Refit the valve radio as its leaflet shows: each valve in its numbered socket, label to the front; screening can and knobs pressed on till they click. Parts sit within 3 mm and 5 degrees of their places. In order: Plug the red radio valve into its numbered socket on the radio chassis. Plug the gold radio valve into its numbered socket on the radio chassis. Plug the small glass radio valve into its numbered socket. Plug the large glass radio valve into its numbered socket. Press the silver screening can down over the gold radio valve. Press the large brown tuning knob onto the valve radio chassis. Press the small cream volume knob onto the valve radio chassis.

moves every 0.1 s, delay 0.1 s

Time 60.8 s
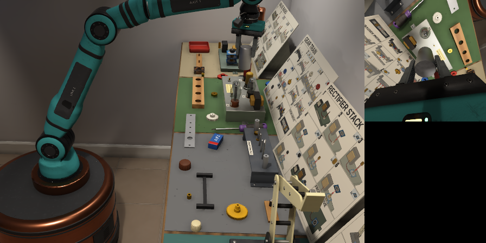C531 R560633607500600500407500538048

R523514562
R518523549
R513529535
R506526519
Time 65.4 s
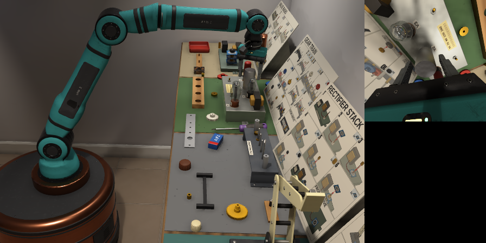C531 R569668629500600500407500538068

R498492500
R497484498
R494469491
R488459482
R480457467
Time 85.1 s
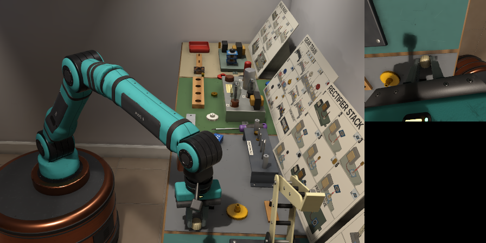C531 R508684442500600500401500487026

R502432514
R504432524
R507436535
R510447548
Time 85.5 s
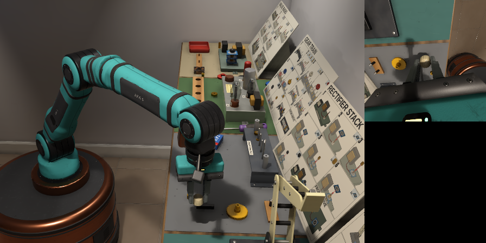C531 R510666446500600500401500487026

R513458559
R515471566
R516481571
R516488572
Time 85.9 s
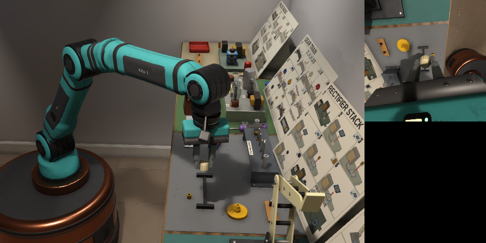C531 R514653465500600499401500487026

R516491574
R516492574
R516492574
R516492573
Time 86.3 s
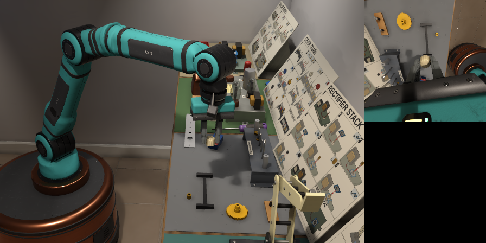C531 R520651488500600499401499487026

R516491573
R516492573
R516492573
R516492574
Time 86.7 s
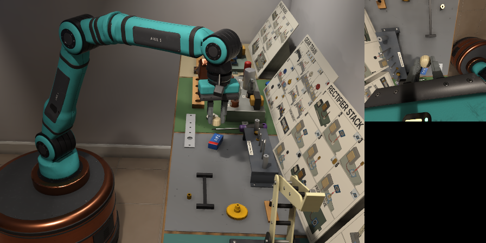C531 R526649511499600499401499487026

R516491574
R517491574
R516491574
R517492573
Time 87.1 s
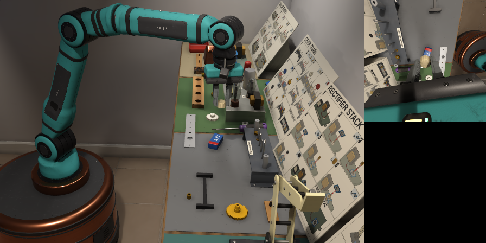C531 R531646535500600499401499487026

R516492573
R516492573
R516492574
R517492574
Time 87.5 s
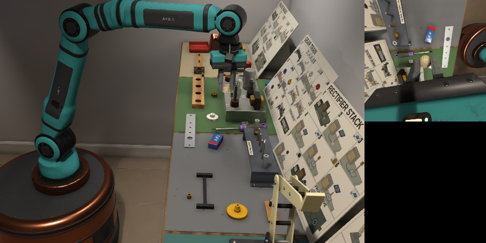C531 R537644558500600499401500487026

R517492574
R517493573
R516495573
R516503572
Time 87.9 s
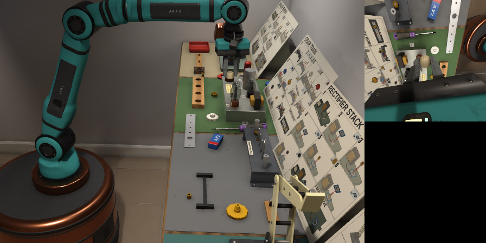C531 R543642582500600499401500487026

R515513570
R513530561
R510543549
R506549532
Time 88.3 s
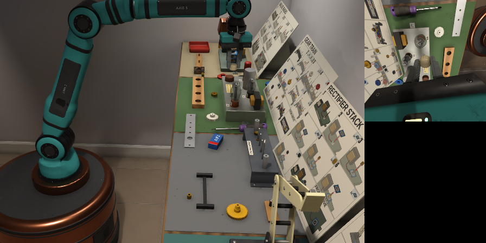C531 R548648603500600499401499487026

R503547519
R500537509
R499525504
R499513501
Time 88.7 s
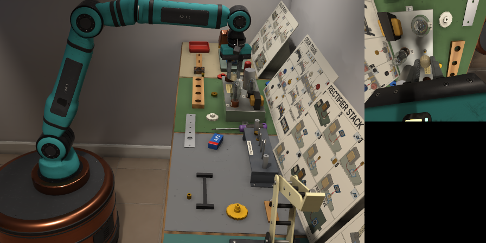C531 R550663610500600499401500487026

hold
hold
hold
R498499501
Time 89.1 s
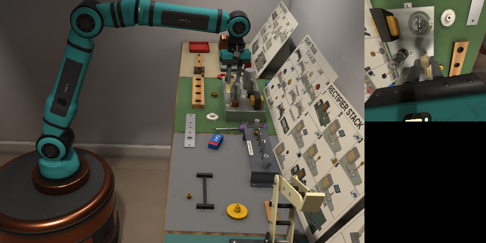C531 R550665610500600500401500487026

hold
R498500501
R499502500
R499508500
R499514500
R499519500
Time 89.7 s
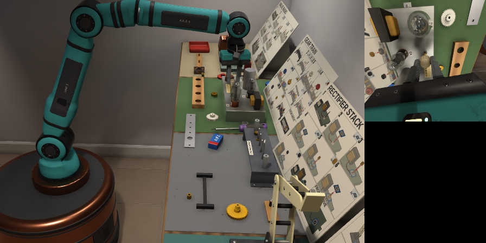C531 R550667610500600500401500487026

R499520500
R499519500
R499515501
R499511501
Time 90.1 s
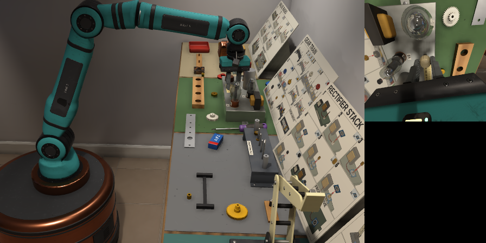C531 R550674610500600500401500487026

R499508501
R499505500
R499502500
hold
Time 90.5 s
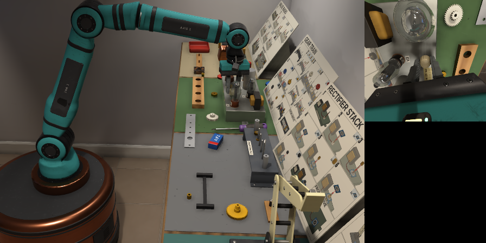C531 R550677610500600500401500487026

hold
hold
R499501501
R499503501
R499506501
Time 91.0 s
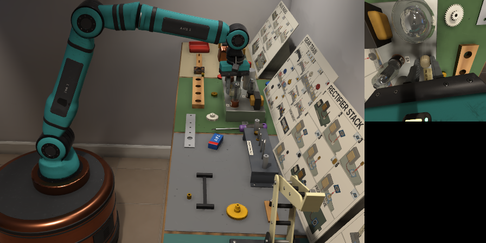C531 R550678610500600500401500487026

R499506500
hold
hold
hold
R499502501
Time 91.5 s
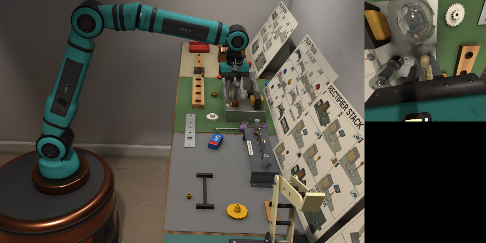C531 R550678610500600500401500487026

R499500501
R499498501
R499497500
hold
hold
R499497500500500500521
R499498501
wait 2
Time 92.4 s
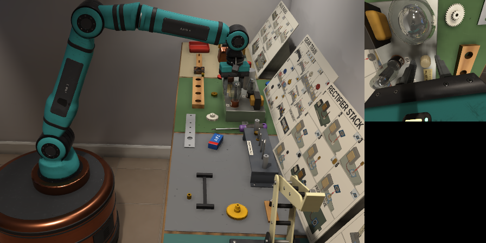C531 R550678610500600500401500487047

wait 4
R499493500
R499486500
R499472500
R499458500
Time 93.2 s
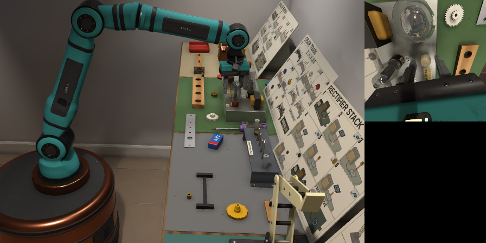C531 R550675610500600500401500487047

R498445501
R498436501500500500503
R497432501
R494431501500500500520
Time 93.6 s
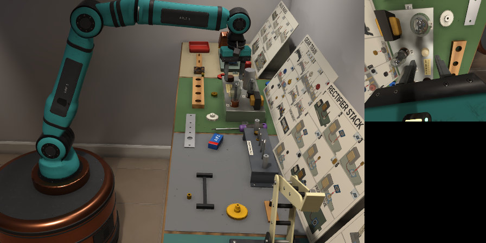C531 R550654610500600500401500487060

R483437501
R472444501500500500516
R464457501
R463469501500500500505
